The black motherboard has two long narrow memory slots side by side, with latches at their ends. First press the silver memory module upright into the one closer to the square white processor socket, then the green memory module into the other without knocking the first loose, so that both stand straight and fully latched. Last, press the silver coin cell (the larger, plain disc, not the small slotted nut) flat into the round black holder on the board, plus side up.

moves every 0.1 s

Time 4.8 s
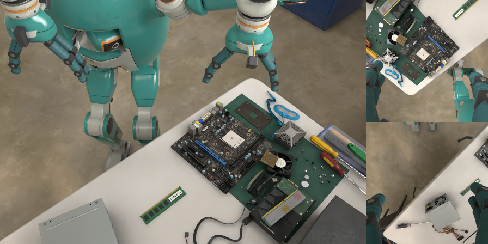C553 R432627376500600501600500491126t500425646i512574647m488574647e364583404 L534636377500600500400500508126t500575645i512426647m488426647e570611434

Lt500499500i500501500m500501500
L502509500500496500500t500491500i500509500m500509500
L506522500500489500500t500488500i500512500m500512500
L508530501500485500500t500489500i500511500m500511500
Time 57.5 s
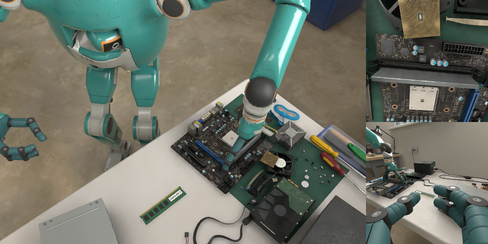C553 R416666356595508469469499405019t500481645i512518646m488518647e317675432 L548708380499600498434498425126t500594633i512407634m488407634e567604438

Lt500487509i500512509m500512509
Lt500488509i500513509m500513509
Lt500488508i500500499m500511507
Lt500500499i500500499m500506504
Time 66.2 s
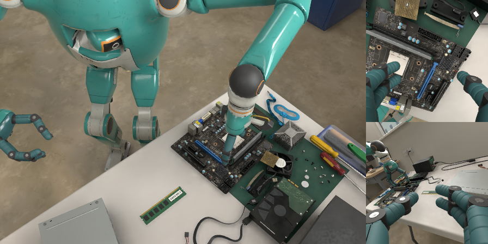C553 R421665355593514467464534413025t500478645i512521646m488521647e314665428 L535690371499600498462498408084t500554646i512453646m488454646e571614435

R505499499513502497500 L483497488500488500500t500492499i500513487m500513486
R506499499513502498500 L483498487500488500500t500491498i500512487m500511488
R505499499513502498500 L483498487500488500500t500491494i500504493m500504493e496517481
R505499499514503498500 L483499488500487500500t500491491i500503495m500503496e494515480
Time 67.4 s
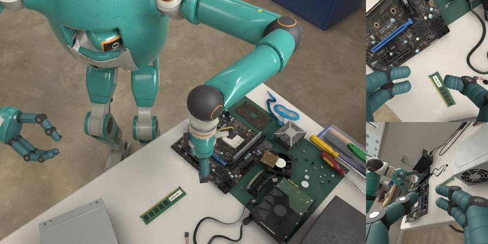C553 R428664354592524469463580453025t500478645i512521646m488521647e315648419 L512688354500600499517499401043t500531630i512471631m488471630e562633411

R505498499514502497500 L483502487500487500500t500497498i500502499m500501499
R506499499513502497500 L483503487500488500500t500501499i500497501m500497501
R506499499513502498500e503486493 L482504488500488500500
R505499499513503498500 L483506487500488500500
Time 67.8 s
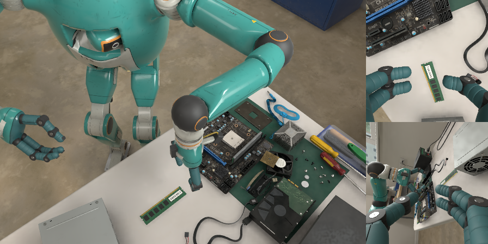C553 R430664354592527471465590472025t500478645i512521646m488521647e317644416 L504690348500600499536499407042t500530629i512471630m488471630e556637403

R505499499513503498500 L483509487500488500500
R505499499514502498500 L483511488500488500500
R505499499514502498500 L483514487500488500500
R506499499513502497500 L483516487500488500500
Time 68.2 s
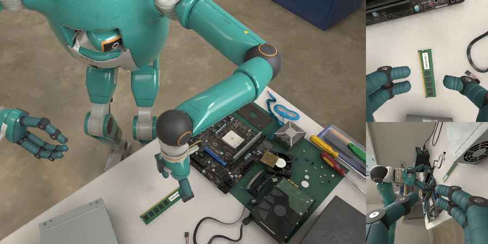C553 R432664354592530473467594493025t500478645i512521646m488521647e319639413 L497694343500600500552500415044t500531629i512470631m488470631e549642397

R506499499513503497500 L483518488500487500500
R504499499511502498500 L485515489500489501500
R502499499506501499500 L492508494
hold
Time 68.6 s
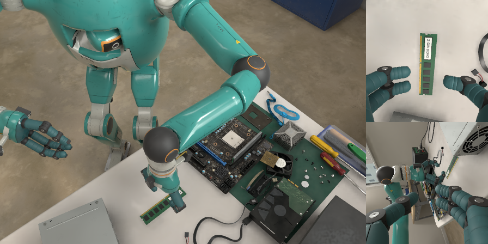C553 R434663353592531475471595508025t500478645i512521646m488521647e320638411 L491700339500600500564501423044t500531629i512470631m488470631e543646393

hold
L499510500
L497520498
L496524498
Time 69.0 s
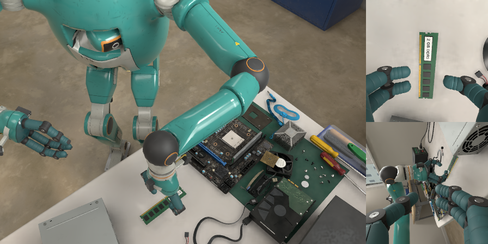C553 R434663353592531475471595508025t500478645i512521646m488521647e320638411 L491705338500600500564500423044t500531629i512470631m488470631e542648393

L497522499500501500500
L499514500
L499505500
hold
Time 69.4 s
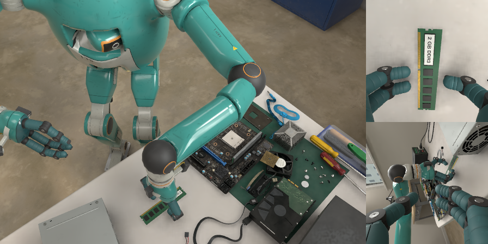C553 R434663353592531475471595508025t500478645i512521646m488521647e320638411 L490711338500600500563500422044t500531629i512470631m488470631e541651393

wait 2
L500501500
L500503500
L500504500
L500504500
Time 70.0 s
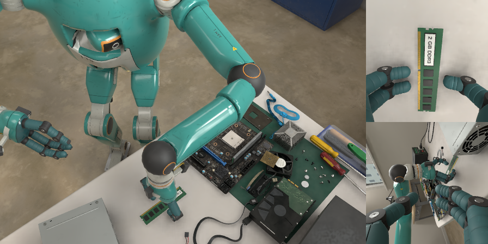C553 R434663353592531475471595508025t500478645i512521646m488521647e320638411 L490712338500600500563500422044t500531629i512470631m488470631e541651393

L500504500
L500500500
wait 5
Lt500493500i500505500m500505500
hold
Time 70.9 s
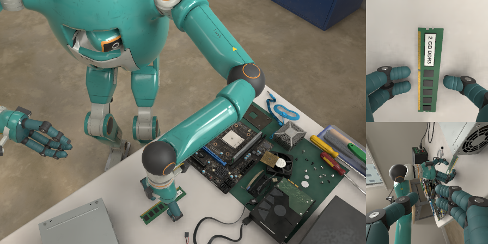C553 R434663353592531475471595508025t500478645i512521646m488521647e320638411 L490712338500600500563500422042t500530629i512471631m488471631e541651393

Li500505500m500505500
Li500505500m500505500
Lt500499500i500505500m500505500
Lt500499500i500505500m500505500
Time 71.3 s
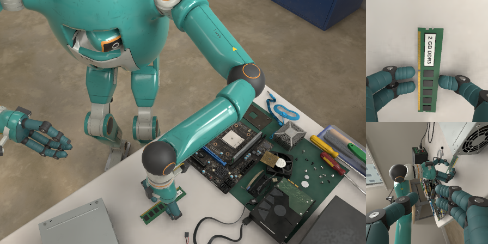C553 R434663353592531475471595508025t500478645i512521646m488521647e320638411 L490712338500600500563500422030t500524630i512477630m488477631e541651393

Lt500498500i500505500m500505500
Lt500497500i500505500m500505500
Lt500496500i500505500m500505500
Lt500501500i500502500m500501500
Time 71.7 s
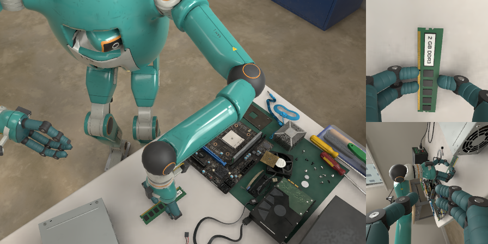C553 R434663353592531475471595508025t500478645i512521646m488521647e320638411 L490712338500600500563500422023t500522630i512482631m488482631e541651393

Lt500499499i500501499m500501499
hold
L501501500t500497499i500502499m500502499
L500501500
L500502500
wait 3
L500497500
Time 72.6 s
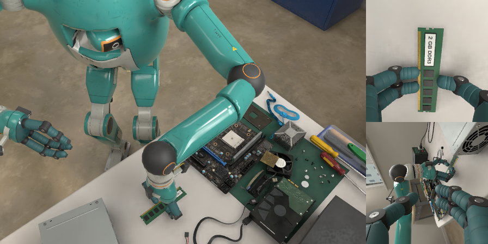C553 R434663353592531475471595508025t500478645i512521646m488521647e320638411 L490712338500600500563500422022t500522629i512482630m488482630e541651393

R501500500 L500493500
R502500500 L500488500
L500485500
R501500500 L499480501
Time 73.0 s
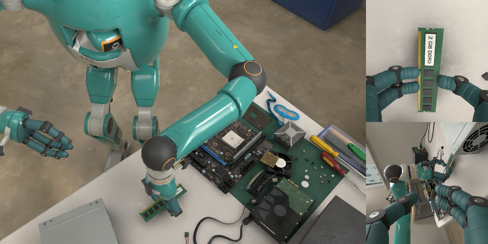C553 R435663353592531475471595508025t500478645i512521646m488521647e321637411 L490707338500600500563500422022t500522630i512482630m488483630e542649392

R501500499499500500500 L496475502
L490472505500500501500
R501500500 L484472510501501503500
R502500500500500499500 L476473514502501506500
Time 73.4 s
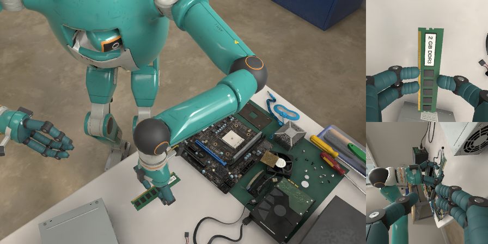C553 R435663353592530475471595507025t500478645i512521646m488521647e321638411 L484694341496600501563503422022t500522630i512482630m488483630e541645391

L470475518502500508500
R501500500 L467474520502500508500
R501499500 L467473520503501507500
L467472519503501507500
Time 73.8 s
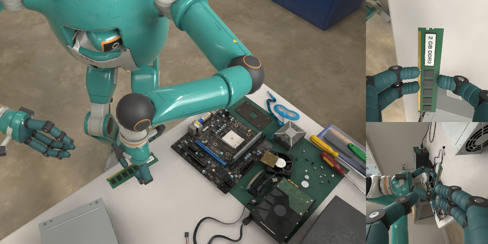C553 R436663353592530475471596507025t500478645i512521646m488521647e321638411 L470683350485599504561512422022t500522630i512482630m488483630e539643389

R501500499499499500500 L468471518502501507500
R502500500 L469470519502501507500
L472472517502501506500
L483482510501500504500
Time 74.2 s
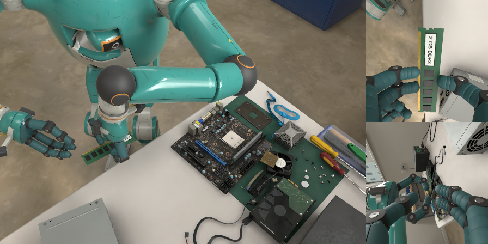C553 R436663353592529476471596506025t500478645i512521646m488521647e322639410 L457670357476597506559520422022t500522630i512482630m488483630e534640386

hold
L499500500
hold
R501501499
R507503497502500501500
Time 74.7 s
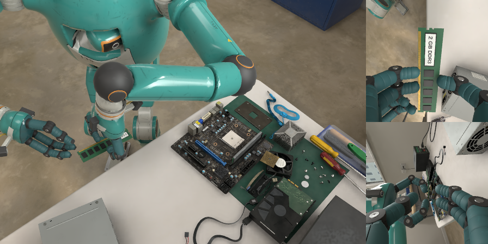C553 R437663353592529476471596506025t500478645i512521646m488521647e322639410 L456670357475597506559520422022t500522630i512482630m488483630e533640386

R514505495503500503500
R516505495502500503500
R515505496
R514505496501500500500
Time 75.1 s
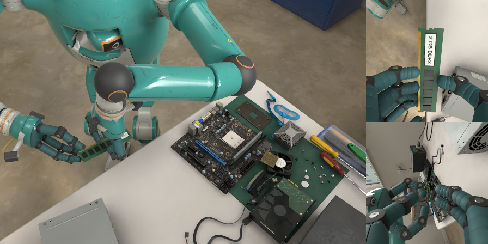C553 R443666351592533477468594509025t500478645i512521646m488521647e327636405 L456670357475597506559520422022t500522630i512482630m488483630e533640386

R513504496
R508502498
hold
hold
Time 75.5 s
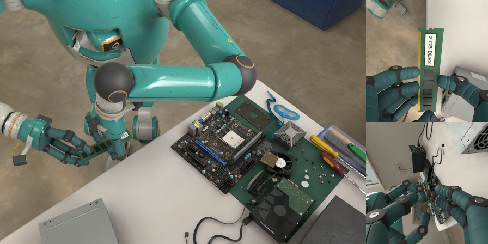C553 R446667350592533477469594510025t500478645i512521646m488521647e330637403 L456670357475597506559520422022t500522630i512482630m488483630e533640386

hold
Rt500504500i500497500m500496500
Rt500505500i500496500m500495500
Rt500505500m500495500
Rt500505500i500496500m500495500
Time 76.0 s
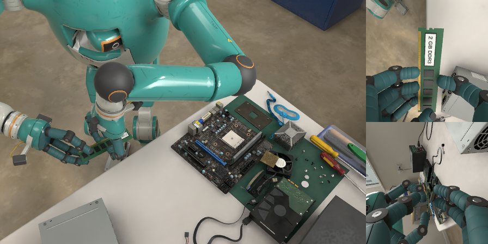C553 R446667350592533477469594510018t500483645i512518646m488517647e330637403 L456670357475597506559520422022t500522630i512482630m488483630e533640386

Rt500505500i500496500m500495500
Rt500505500i500496500m500495500
Rt500505500i500496500m500495500
Rt500505500i500496500m500495500
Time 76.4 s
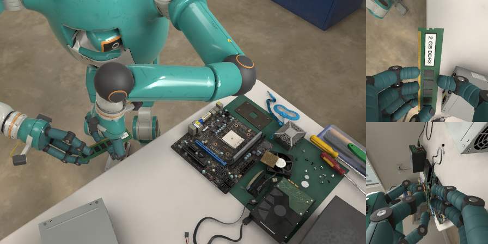C553 R446667350592533477469594510007t500488645i512513646m488512647e330637403 L456670357475597506559520422022t500522630i512482630m488483630e533640386

Rt500505500i500496500m500495500
Rt500505500i500496501m500497500
Rt500501500i500496500m500500499
Rt500499500i500495500
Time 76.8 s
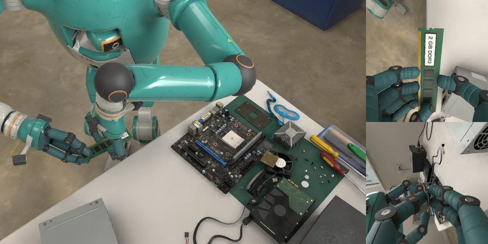C553 R446667350592533477469594510001t500492646i512510647m488510647e330637403 L456670357475597506559520422022t500522630i512482630m488483630e533640386

Rt500504498i500498499m500495498
Rt500510495i500495497m500491497
Rt500515493i500492496m500488496
Ri500491496 Lt500498499i500501500m500501500
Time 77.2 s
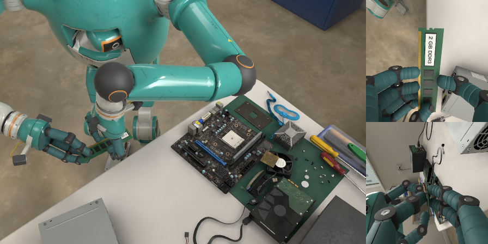C553 R446667350592533477469594510000t500493645i512509646m488509647e330637403 L456670357475597506559520422022t500522630i512482631m488483631e533640386

Lt500499500
Lt500501500i500499500m500499500
Rm500488495 Lt500503500i500498500m500498500
Lt500504500i500496500m500496500
Lt500505500i500495500m500495500
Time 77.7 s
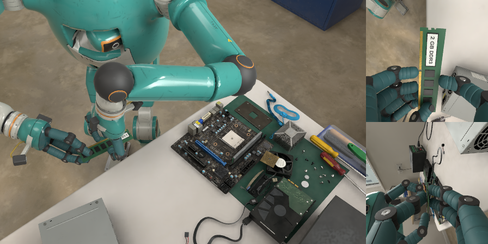C553 R446667350592533477469594510000t500493645i512509646m488508647e330637403 L456670357475597506559520422028t500525630i512480631m488480631e533640386

Lt500508501i500490500m500490500
Lt500505500
hold
Lt500500499
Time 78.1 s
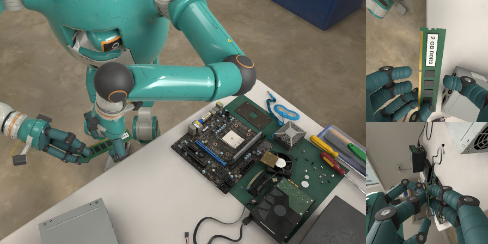C553 R446667350592533477469594510000t500493645i512509646m488508647e330637403 L456670357475597506559520422042t500530629i512471631m488471631e533640386

hold
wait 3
L504484499
L508470498e502479500
R500500500 L506477499e503481501
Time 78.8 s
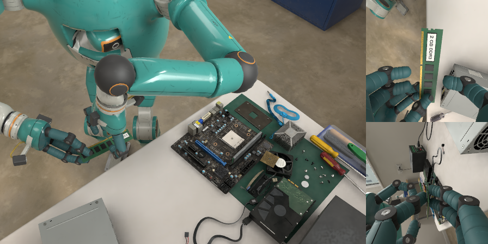C553 R446667350592533477469594510000t500493645i512509646m488508647e330637403 L458664357475597506559520422042t500530629i512471631m488471631e533635386

L502492500
hold
hold
R500500500
Lt500505506i500495505m500495505
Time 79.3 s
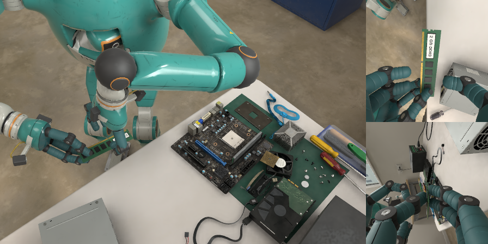C553 R446667350592533477469594510000t500493645i512509646m488508647e330637403 L458661357475597506559520422042t500530629i512471631m488471631e534633386

Lt500518515i500481514m500481514
Lt500532517i500465516m500465516
Lt500537510i500462510m500462510
Li500475503
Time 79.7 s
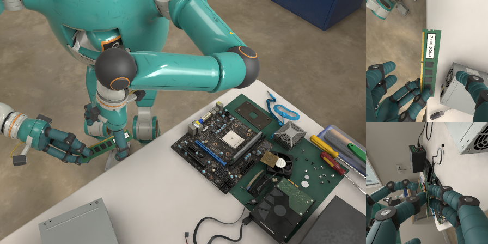C553 R446667350592533477469594510000t500493645i512509646m488508647e330637403 L458662357475597506559520422105t500560647i512438647m488438647e534633386

Lt500515498i500488499m500488499
hold
hold
R500500500495499501500 L504488499t500495500i500504500m500504500
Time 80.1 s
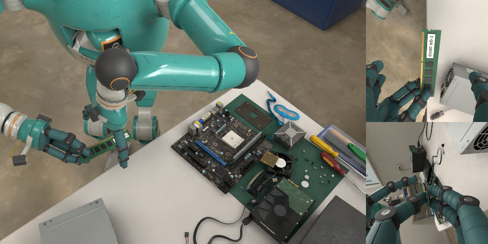C553 R446667350592533477469594510000t500493645i512509646m488508647e330637403 L458662357475597506559520422126t500575645i512426647m488427647e534633386

R500500500490498502500t500512494 L507476498t500487500i500512500m500512500e504479503
R499500500488498502500 L508475498500501501500i500512500m500512500e505476504
R499500500488498502500 L508480497499503502500t500490500i500511500m500511500e504487503
R500501500488498502500 L508487496498505505500t500493500i500511500m500511500
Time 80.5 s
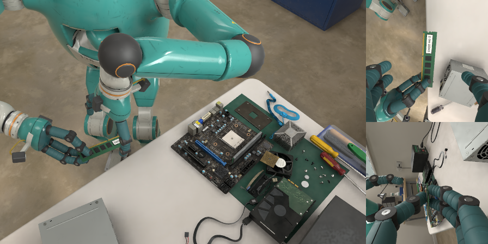C553 R446667350591532474466594493000t500493645i512509646m488508647e329638403 L461652356474596506557521421105t500562646i512439647m488439647e535626387

R500500500488498502500 L508492496498507508500t500495500i500511500m500511500
R500500501488498502500 L508497496498508508500t500495500i500511500m500511500
R500501500488498502500 L508500496497508508500t500494500i500511500m500511500
R500501500488498502500 L508502496497508508500t500493500i500511500m500512500
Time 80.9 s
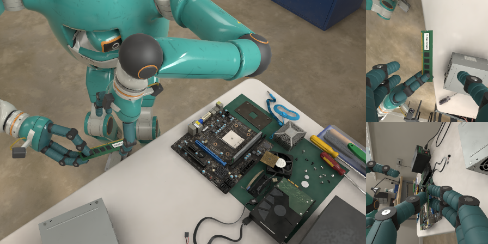C553 R446667350591529472463590475000t500493645i512509646m488508647e329639404 L465650354463593506545524414086t500555646i512452647m488452647e540628390

R500500500488498502500 L508502496497508508500t500492500i500511500m500512500
R500500500488498502500 L508501495497507509500t500491500i500512500m500512500
R500500501488498502500 L508501495498508508500t500491500i500512500m500512500
R500500501488497502500t500512495m500487494 L508502495498508508500t500491500i500512500m500512500
